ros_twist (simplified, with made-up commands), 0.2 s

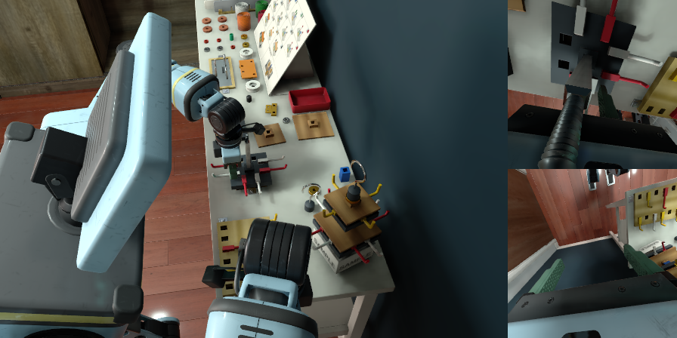R 388 -189 1182, 0 0 -100, 0 100 0, 110. L 354 370 908, 1 0 -100, 0 -100 0, 23. Base. Camera 342 -451 1837, 6 66 -75, 99 -13 -3

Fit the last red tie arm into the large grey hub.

right_twist: {linear: {x: 0.000, y: 0.000, z: 0.000}, angular: {x: 0.00, y: 0.00, z: 0.00}}
right_gripper: {position: 0.110}
left_twist: {linear: {x: -0.008, y: -0.086, z: 0.095}, angular: {x: 0.03, y: 0.07, z: -0.01}}
left_gripper: {position: 0.023}
cmd_vel: {linear: {x: 0.000, y: 0.000}, angular: {z: 0.00}}
